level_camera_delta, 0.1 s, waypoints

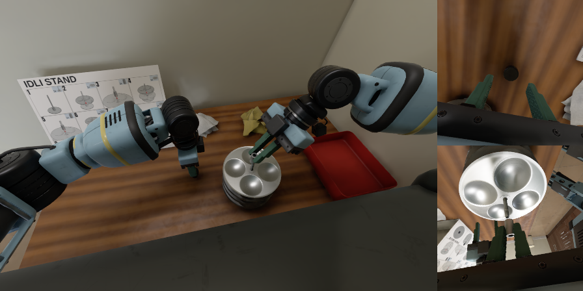R 95 359 236, -55 81 -21, 35 0 -94, 14. L -86 475 279, 0 100 1, -20 -1 98, 58. Base. Camera 564, 0 80 60, 100 0 0

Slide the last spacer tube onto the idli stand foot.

R502501503500500500486 L500500500 B500500500
